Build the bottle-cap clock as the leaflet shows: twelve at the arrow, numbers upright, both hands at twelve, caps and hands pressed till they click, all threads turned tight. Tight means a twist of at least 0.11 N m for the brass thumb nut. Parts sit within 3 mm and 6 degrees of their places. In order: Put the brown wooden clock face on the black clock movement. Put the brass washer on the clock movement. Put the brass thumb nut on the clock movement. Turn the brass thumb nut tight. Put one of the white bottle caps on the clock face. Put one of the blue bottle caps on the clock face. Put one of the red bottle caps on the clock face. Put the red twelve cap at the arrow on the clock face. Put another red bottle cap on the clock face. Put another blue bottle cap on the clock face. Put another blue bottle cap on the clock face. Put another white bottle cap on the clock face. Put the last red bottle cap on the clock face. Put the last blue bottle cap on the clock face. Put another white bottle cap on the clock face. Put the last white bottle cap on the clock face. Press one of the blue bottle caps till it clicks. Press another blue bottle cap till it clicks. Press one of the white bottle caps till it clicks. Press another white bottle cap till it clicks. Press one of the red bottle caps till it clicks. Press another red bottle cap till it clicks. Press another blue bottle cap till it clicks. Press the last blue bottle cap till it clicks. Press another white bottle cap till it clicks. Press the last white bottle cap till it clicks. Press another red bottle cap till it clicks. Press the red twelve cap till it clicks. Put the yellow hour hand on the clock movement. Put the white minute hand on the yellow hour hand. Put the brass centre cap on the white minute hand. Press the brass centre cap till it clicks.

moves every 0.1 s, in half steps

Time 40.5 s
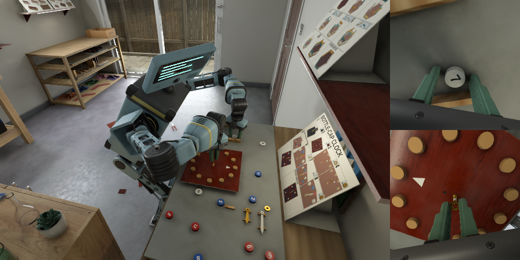C536 R519669426500600500410500457014e472612365 L555683486500600500577500436046e544621561

R499508504
R500514502
R500518500
R498522500
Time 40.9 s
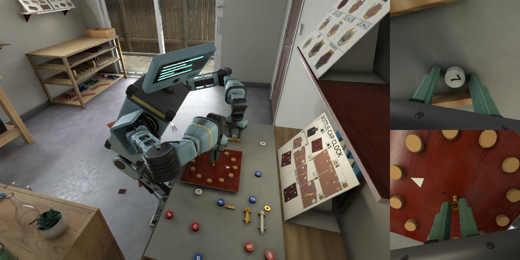C536 R519672427500600500410500457014e473613365 L555683486500600500577500436046e544621561

R498526500
R500530500
R500530500
R500518500
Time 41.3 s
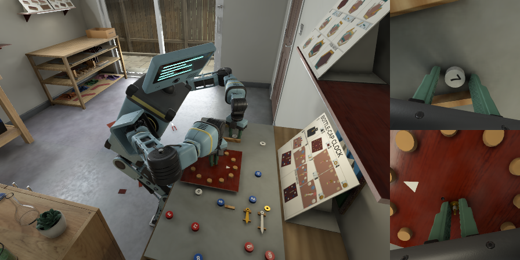C536 R519678426500600500410500457014e474616364 L555683486500600500577500436046e544621561

hold
hold
R500500500500500500523
hold
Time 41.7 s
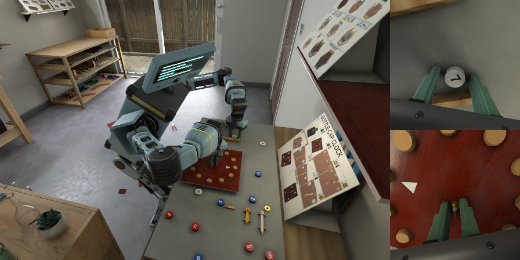C536 R518679427500600500410500457024e474616364 L555683486500600500577500436046e544621561

hold
hold
hold
hold
R502488500
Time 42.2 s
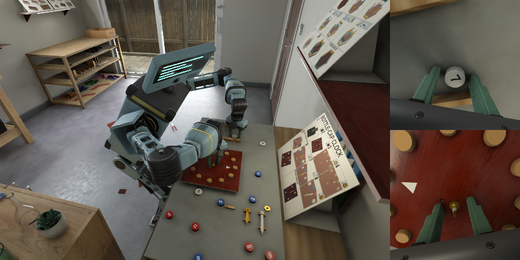C536 R518679427500600500410500457037e474616364 L555683486500600500577500436046e544621561

R502466500e496480503
R502448498e492474503
R505438493500502500500e490474503
R522448473500508500500e490484501
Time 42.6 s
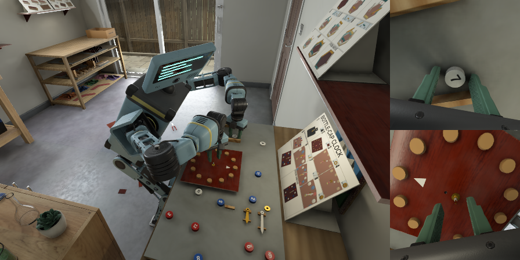C536 R520667425501600500409501458037e472612365 L555683486500600500577500436046e544621561

R548466446500514500500e488492496
R567482424500520502500
R578490414500522500500
R581498410500524500500
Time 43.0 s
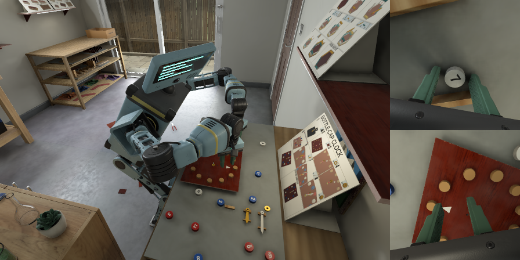C536 R535663409500600501404500472037e471612364 L555683486500600500577500436046e544621561

R581502408498524500500
R581506410498524500500e528508514
R581508410498524500500e536504521
R581514410498524500500e543510526
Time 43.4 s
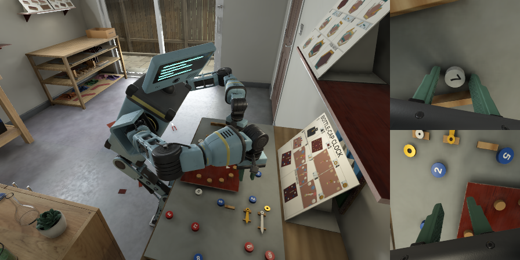C536 R552664389499600501400499490037e477614367 L555683486500600500577500436046e544621561

R581520410498524498500e550516531
R576530415498522498500e554518537
R568540426498520498500e557526542
R549552448498514498500
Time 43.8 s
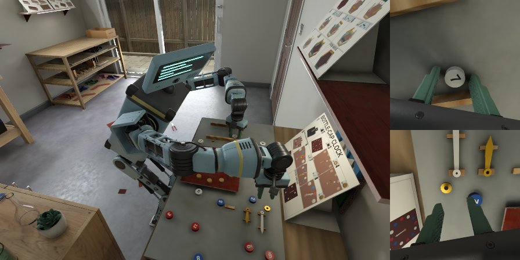C536 R567671372500600501400500506037e489618375 L555683486500600500577500436046e544621561

R526566475
R507562493
R500546500498500500500
R500528500
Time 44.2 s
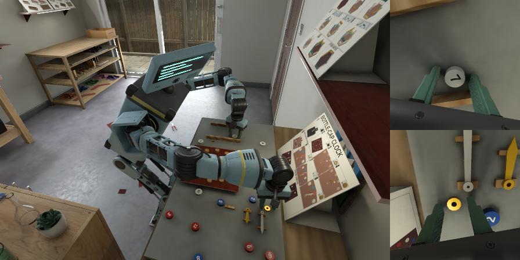C536 R569683370500600500400500508037e492624376 L555683486500600500577500436046e544621561

hold
hold
hold
R500500500500500500478
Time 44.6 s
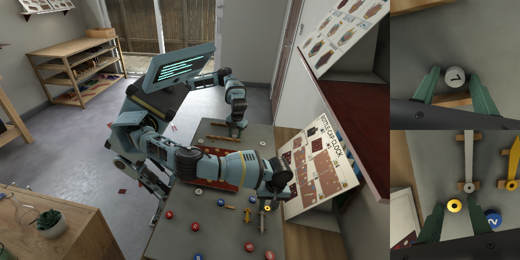C536 R569684370500600500400500507035e492625376 L555683486500600500577500436046e544621561

hold
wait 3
R500500500500500500492
R500496500
R500478502
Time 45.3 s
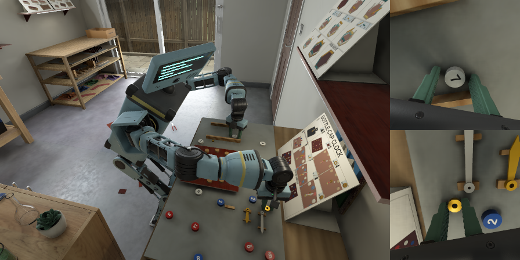C536 R569683370500600500400500508021e492625376 L555683486500600500577500436046e544621561

R497458506500496500500
R481446522500474500500
R462442541500448500500
R446450559502426500500
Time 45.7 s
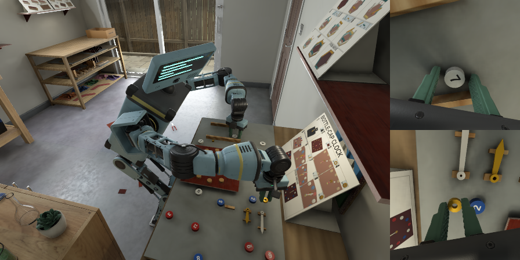C536 R565673375501600499401500488021e487619373 L555683486500600500577500436046e544621561

R436464568502414502500
R434478574502408502500e457482472
R433484576502408502500
R433488576502408502500
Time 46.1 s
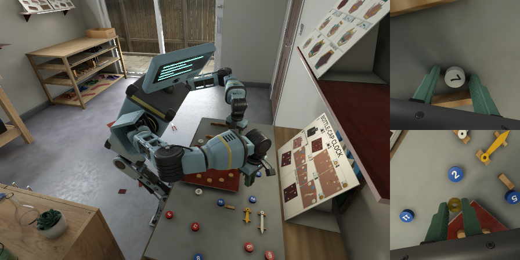C536 R551667390501600500430500429021e477616366 L555683486500600500577500436046e544621561

R434490574502408502500
R434494574502408502500
R433498576502408502500e485498492
R434502574502408502500e490494497
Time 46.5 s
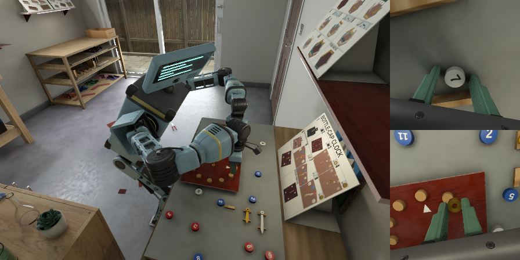C536 R537665406501600500490500400021e473616363 L555683486500600500577500436046e544621561

R434504574502408502500
R436508574502410502500
R441512567502418502500
R455516550502438502500e509502505
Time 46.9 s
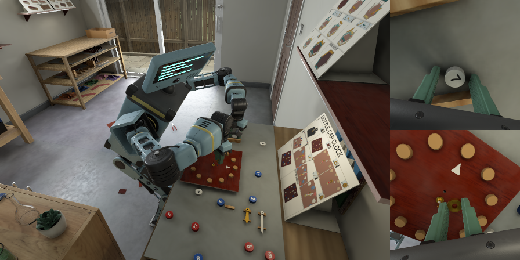C536 R523667422500600500554500416021e473616363 L555683486500600500577500436046e544621561

R471516533500458502500e509500505
R486510516500480500500e505498505
Re500502500
hold
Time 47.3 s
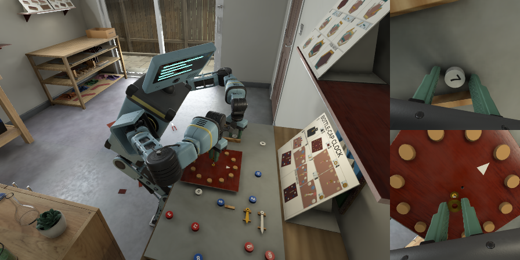C536 R519669426500600500569500428021e473616364 L555683486500600500577500436046e544621561

hold
R502504500
R500508502
R500514500
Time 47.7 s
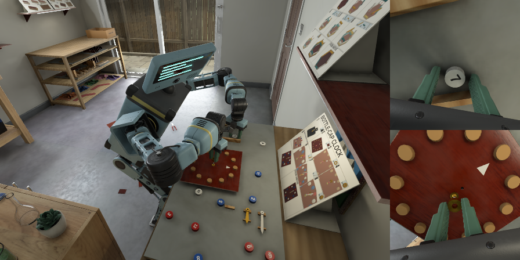C536 R519670426500600500569500427021e474617364 L555683486500600500577500436046e544621561

R500518500
R500522500
R500524500
R500526500
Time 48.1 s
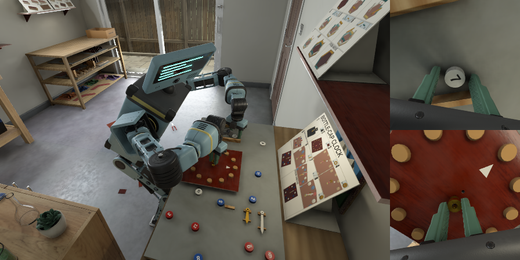C536 R519674426500600500569500427021e474619363 L555683486500600500577500436046e544621561

R498526500
R500516500
hold
hold
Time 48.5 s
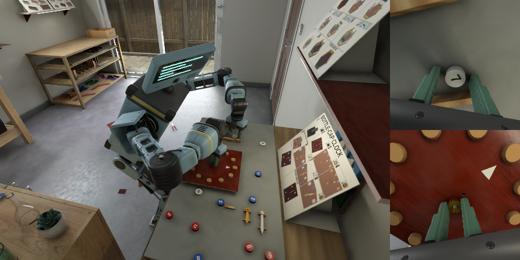C536 R518677426501600500569500427020e474621363 L555683486500600500577500436046e544621561

R500508500500514500500
R500508500500536500500e500492502
R500508500500570500500
R500508500500600500500
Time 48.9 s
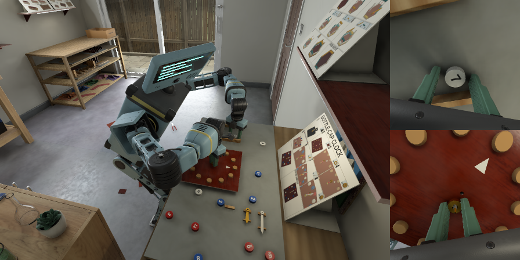C536 R518677426501600500547500412020e474619363 L555683486500600500577500436046e544621561

R500508500500616500500e500492502
R500508500500618500500e500492502
R500508500498618500500e502494502
R500508500498618500500e502494502
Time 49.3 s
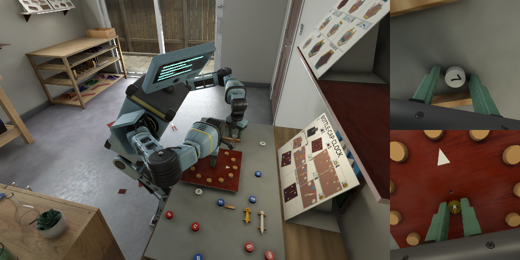C536 R518677427500600500464500407020e474617364 L555683486500600500577500436046e544621561

R500506500500620500500e501492504
R500506500500618498500
R502506500498620498500e501488504
R502506500500618500500
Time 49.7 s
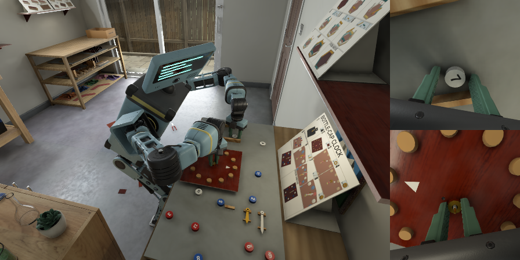C536 R519677427500600500405500468020e474615364 L555683486500600500577500436046e544621561

R502506500500618500500e499488504
R502506500500618498500
R502506500498620498500
R502506500498620498500e501490504
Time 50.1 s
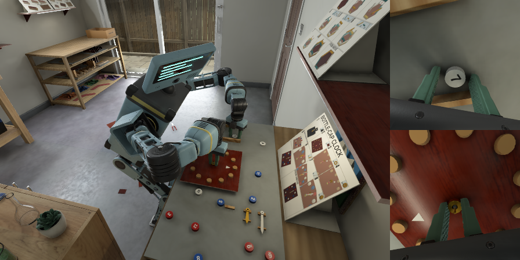C536 R519677427500600500415500553020e474613365 L555683486500600500577500436046e544621561

R502506500500618500500
R502506500500618498500e499484506
R502506500498618498500
R502506500498616500500
